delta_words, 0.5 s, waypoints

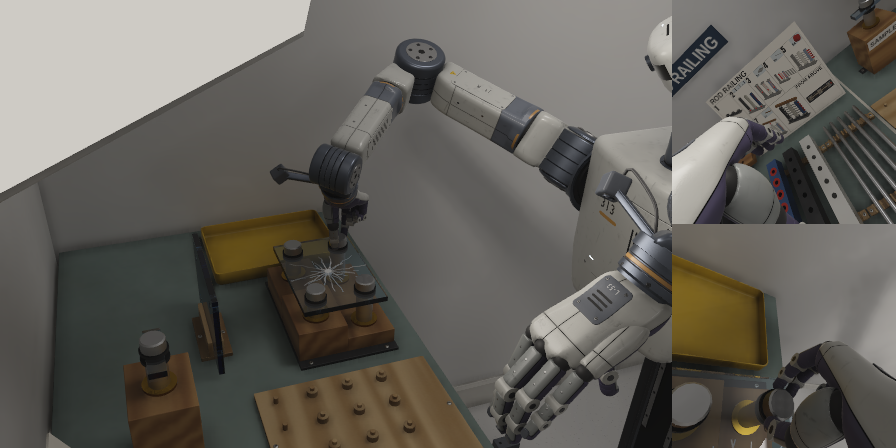R 6 674 1113, 1 100 0, 17 0 99, 27, tips 16 27 124, 24 68 125, 6 69 125, -10 40 63, -21 39 57. L 209 459 469, 0 100 0, 96 0 30, 96, tips 15 12 123, 21 -106 124, 4 -106 125, -13 -107 122, -28 -104 102. Base. Camera 1596, 0 50 87, 100 0 0

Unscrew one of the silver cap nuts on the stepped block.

R up 1 away 1 tipnear 1 ccw 63 close 15t500521494i499491498m500491497r500500495l500501496 L away 1 B500500500
